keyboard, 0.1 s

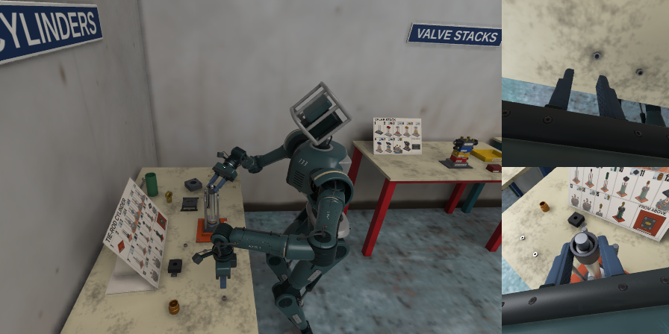R -139 717 1085, -53 53 -66, -78 -1 62, 35. L -54 825 669, 1 100 1, -10 -1 100, 33. Base. Camera 967, 2 48 88, 100 -5 0

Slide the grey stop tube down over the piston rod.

R> f2 x4
